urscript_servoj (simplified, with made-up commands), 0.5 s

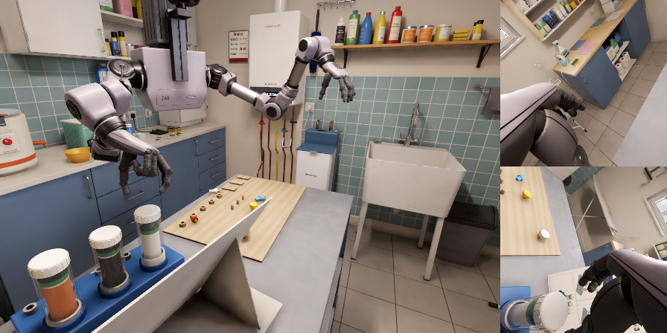R joints 40 21 92 45 -96 -59, 633 -343 249, 31 -16 -94, 46 89 0, 63, tips 15 8 125, 24 86 125, 5 86 126, -11 40 66, -27 38 59. L joints 57 26 95 27 -115 2, 592 424 423, 0 0 -100, -100 0 0, 96, tips 15 12 123, 26 -105 124, 5 -106 125, -16 -106 122, -40 -102 103. Torso joints 795. Base. Camera 1208 -492 496, -74 59 -33, 62 78 1
right: servoj([0.6982, 0.3675, 1.6033, 0.7905, -1.6716, -1.0271])
right: rq_move(87)
right: set_thumb([0.015, 0.008, 0.125])
right: set_index([0.024, 0.086, 0.125])
right: set_middle([0.005, 0.086, 0.126])
right: set_ring([-0.011, 0.040, 0.066])
right: set_little([-0.027, 0.038, 0.059])
left: servoj([1.0020, 0.4592, 1.6584, 0.4749, -2.0052, 0.0421])
left: rq_move(0)
left: set_thumb([0.015, 0.012, 0.123])
left: set_index([0.026, -0.105, 0.124])
left: set_middle([0.005, -0.106, 0.125])
left: set_ring([-0.016, -0.106, 0.122])
left: set_little([-0.040, -0.102, 0.103])
set_torso([0.795])
set_base([0.000, 0.000, 0.0000])

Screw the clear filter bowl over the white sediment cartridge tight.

right: servoj([0.8501, 0.3516, 1.3219, 0.8376, -1.7795, -0.8721])
right: rq_move(88)
right: set_thumb([0.015, 0.007, 0.125])
right: set_middle([0.005, 0.087, 0.126])
left: servoj([1.0025, 0.4598, 1.6579, 0.4760, -2.0053, 0.0425])
set_base([0.000, 0.000, 0.0001])
